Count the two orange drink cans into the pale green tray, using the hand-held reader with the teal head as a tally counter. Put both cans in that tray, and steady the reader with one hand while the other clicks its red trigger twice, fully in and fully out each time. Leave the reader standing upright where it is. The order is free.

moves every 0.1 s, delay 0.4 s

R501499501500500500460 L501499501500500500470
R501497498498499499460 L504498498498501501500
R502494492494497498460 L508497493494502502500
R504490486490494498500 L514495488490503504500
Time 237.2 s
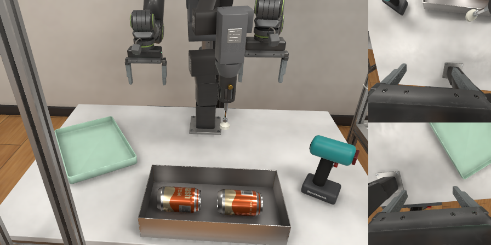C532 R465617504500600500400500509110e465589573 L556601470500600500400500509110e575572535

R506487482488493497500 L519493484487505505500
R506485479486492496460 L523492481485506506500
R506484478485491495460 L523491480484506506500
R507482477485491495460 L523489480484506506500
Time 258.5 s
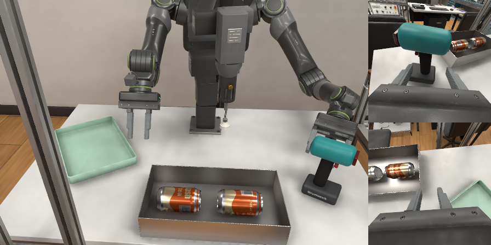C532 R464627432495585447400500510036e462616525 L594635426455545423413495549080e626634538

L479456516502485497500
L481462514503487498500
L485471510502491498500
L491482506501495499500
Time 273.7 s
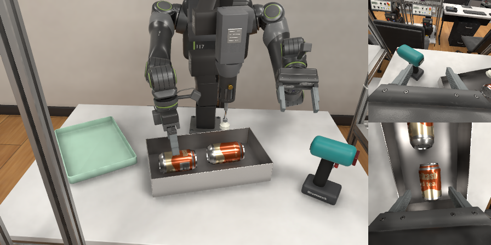C532 R489642443510599494519492402090e475609516 L578610439492553415400499509080e601639525

R503516500
R504522500
R504524500
R504524500
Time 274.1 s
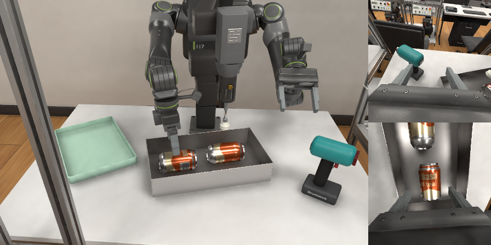C532 R489642443510599494519492402090e475609517 L578610439492553415400499509080e601639525

R504522500
R504519500
R502515501
R501507501
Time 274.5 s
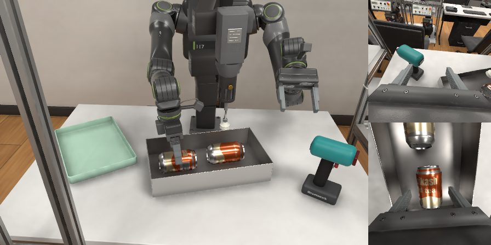C532 R491652442510599494519492402090e477611517 L578610439492553415400499509080e601639525

hold
hold
R499499503499500500495
R499499503
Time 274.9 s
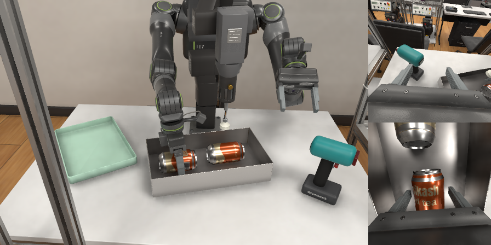C532 R493661441510599494519492402090e478611518 L578610439492553415400499509080e601639525

hold
hold
R500499503500500500495
hold
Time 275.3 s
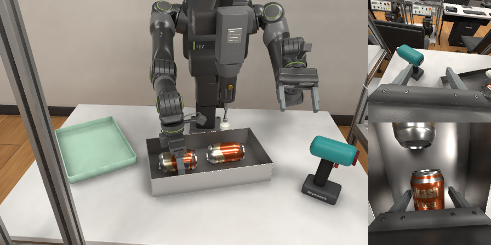C532 R493661441510599493519491402090e478612518 L578610439492553415400499509080e601639525

R499499502500500500495
R499499502
R499499502500500500495
hold
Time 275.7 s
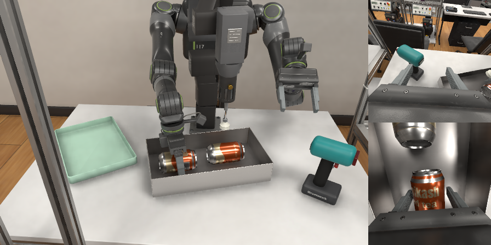C532 R493661441510599493519491402080e478612518 L578610439492553415400499509080e601639525

R500498503500500500495
hold
R500499502500500500495
R499499502
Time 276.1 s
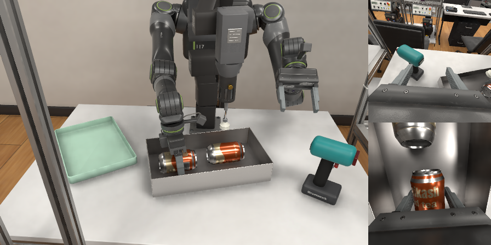C532 R493661441510599493519492402070e478612518 L578610439492553415400499509080e601639525

R499499502500500500495
R499499503500500500505
hold
hold
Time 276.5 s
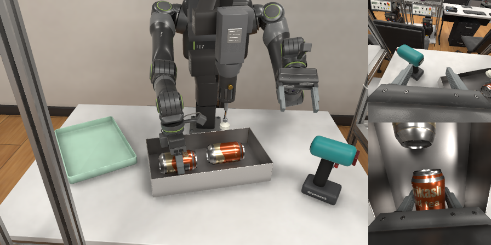C532 R493660441510599494519492402064e478612518 L578610439492553415400499509080e601639525

R500499502500500500505
hold
R499493503
R497481504
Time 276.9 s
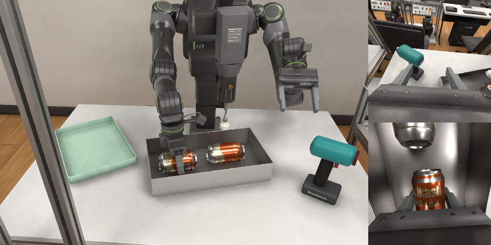C532 R493660441510599494519492402063e478612518 L578610439492553415400499509080e601639525

R494467505
R492455506
R485456507499499500500
R474469508497498500500
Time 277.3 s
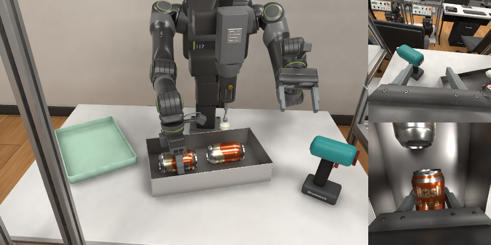C532 R492658441510599494519492402063e478612518 L578610439492553415400499509080e601639525

R461484509495496500500
R451495509493494501500
R447500510493494502500
R447502511495494501500
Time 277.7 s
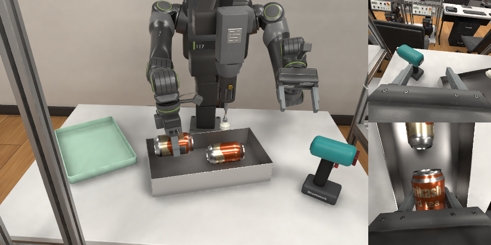C532 R487641443510599492520490402063e472611517 L578610439492553415400499509080e601639525

R448502511497494501500
R448503511499494501500
R448504512501494501500
R447505512503495501500
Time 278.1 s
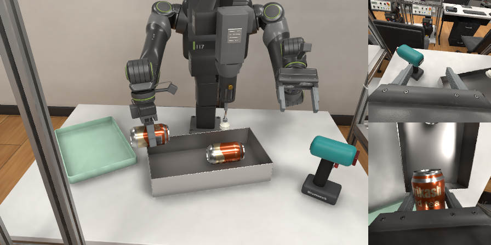C532 R466639447509598483528481406063e456618523 L578610439492553415400499509080e601639525

R450508512504495501500
R456511511504496501500
R466519510503497501500
R479528506
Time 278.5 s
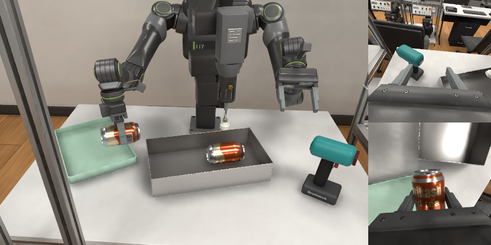C532 R442641452510598484537481409063e441617528 L578610439492553415400499509080e601639525

R490531504
R496525503
R499518502500500500500
R500513502
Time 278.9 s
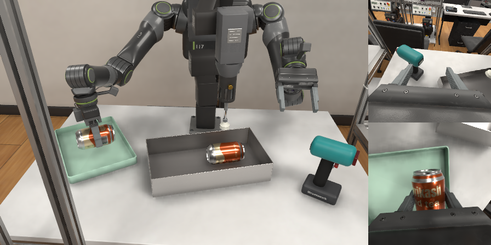C532 R425648456510599490542486410063e434616531 L578610439492553415400499509080e601639525

R501508502500500500521
hold
hold
hold
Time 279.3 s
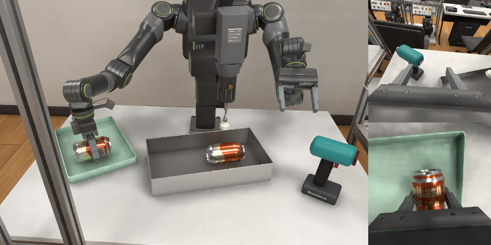C532 R422659456510599490542487410063e434619532 L578610439492553415400499509080e601639525

hold
R501500501
hold
hold
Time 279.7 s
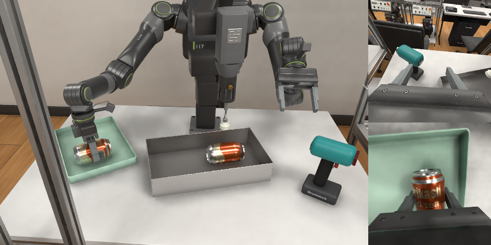C532 R422660456510599490542487410064e435619532 L578610439492553415400499509080e601639525

hold
hold
hold
hold
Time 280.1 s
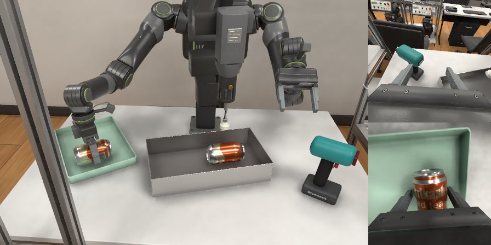C532 R422661456510599490542487410084e435619532 L578610439492553415400499509080e601639525

R502498502
hold
hold
hold
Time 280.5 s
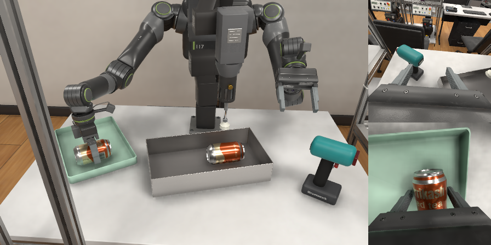C532 R422661456510599490542487410084e435619532 L578610439492553415400499509080e601639525

R500487502498500499500
R499475503496500497500
R499464505494500495500
R502459505494500493506
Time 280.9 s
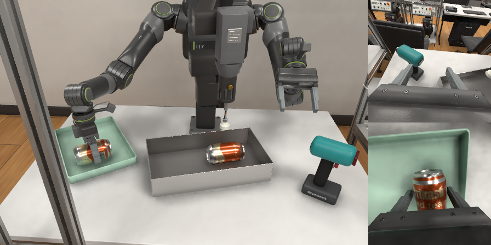C532 R423661456510599490542487410084e435619532 L578610439492553415400499509080e601639525

R517467503496500492500
R534480500499501492500
R546490498501502492500
R551494498501502492500
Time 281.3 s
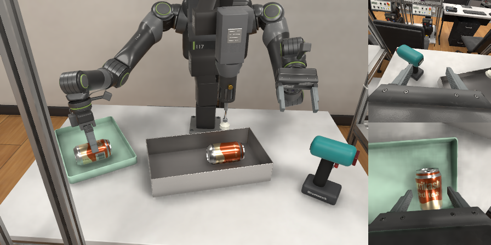C532 R422647457517597482541477412084e429617535 L578610439492553415400499509080e601639525

R552495499502502492500
R552495499502502492500
R552496499502502492500
R552497499503502492500
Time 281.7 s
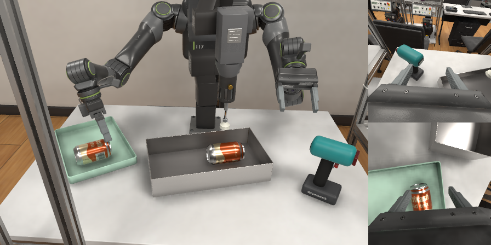C532 R440641456528594481535472411090e434620533 L578610439492553415400499509080e601639525

R552497499504502492500
R552497499505502492500
R551499499506502493500
R551500500507502493500
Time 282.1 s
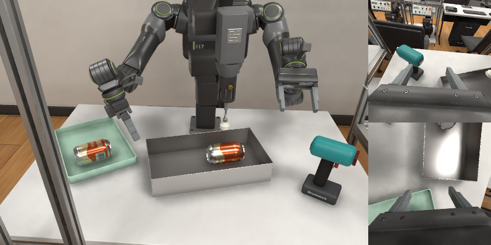C532 R463640455538591484529471409090e444623530 L578610439492553415400499509080e601639525

R551500500509502493500
R551501500510502493500
R551501501509502493500
R550502501509502493500
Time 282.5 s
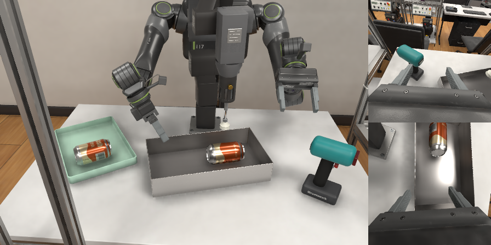C532 R486640454548587491523477405090e457624526 L578610439492553415400499509080e601639525

R548501500510501493500
R545501501509501494500
R536500501507502495500
R524500501505501496500
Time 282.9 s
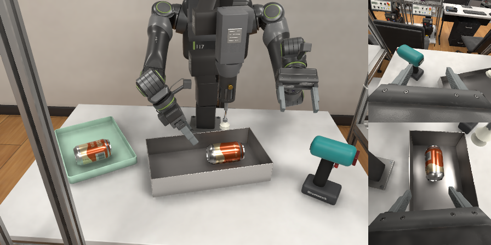C532 R509641454557582502518490402090e471620522 L578610439492553415400499509080e601639525

R511499501
R503499502
hold
hold
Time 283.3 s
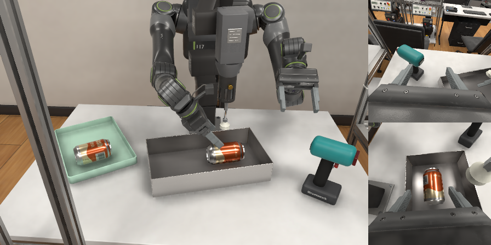C532 R525641453563577511516500401090e479614519 L578610439492553415400499509080e601639525

hold
hold
R498499502
R497499502
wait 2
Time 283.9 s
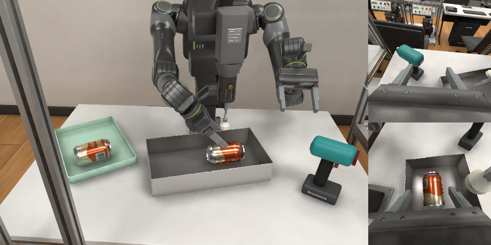C532 R526641453564576511516500401090e480614519 L578610439492553415400499509080e601639525

hold
R498510500500501500500
R497521498500502500500
R499527498
R502528499
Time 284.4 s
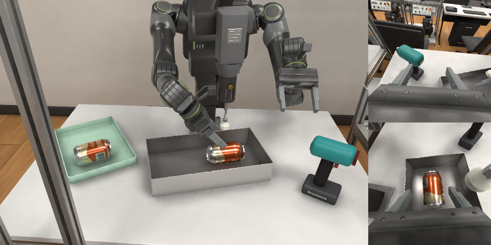C532 R526641453564576511516500401090e480614519 L578610439492553415400499509080e601639525

R504525500
R503520500
R502511501
hold
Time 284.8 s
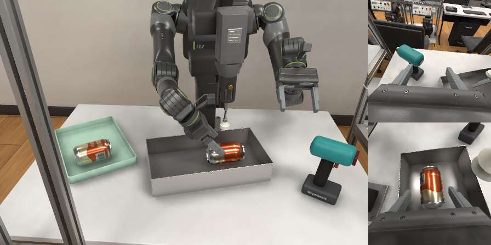C532 R525651452564576510515501401090e480615519 L578610439492553415400499509080e601639525

hold
R499498503500500500495
hold
hold
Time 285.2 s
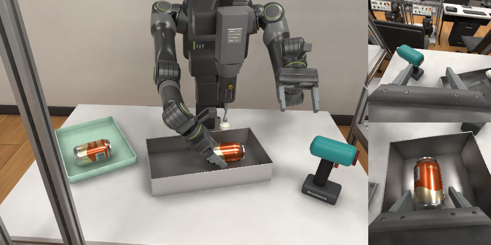C532 R527659451564576510515500401090e482613519 L578610439492553415400499509080e601639525

hold
R499499504500500500495
hold
R499499503500500500495
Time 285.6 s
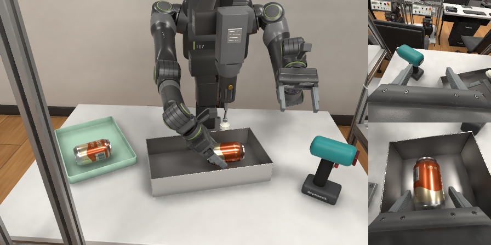C532 R527659450564576510515500401087e482613518 L578610439492553415400499509080e601639525

hold
R499498503499500500495
hold
R500499504500500500495
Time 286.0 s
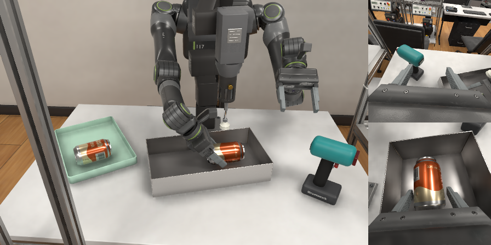C532 R527659451564577510515501401075e482613518 L578610439492553415400499509080e601639525

R500498503
R500498503500500500495
hold
R499499503500500500495
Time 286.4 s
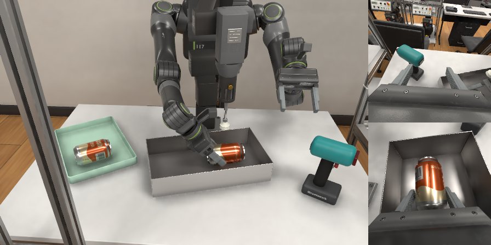C532 R527659451564577509515500401065e482614519 L578610439492553415400499509080e601639525

hold
R499499503500500500495
hold
hold
